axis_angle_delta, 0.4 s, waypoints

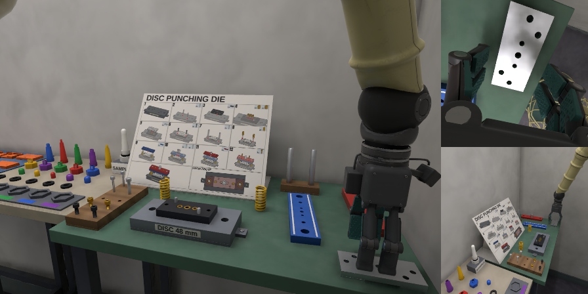R 433 -638 846, 1 0 -100, -98 20 0, 74. Base. Camera 21 -429 1114, 97 8 -24, 8 -100 0

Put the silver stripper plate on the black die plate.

position: 0.0 0.0 -2.7; rotation: -0.79 0.61 -0.01 0.6
base: 0.0 0.0 0.0
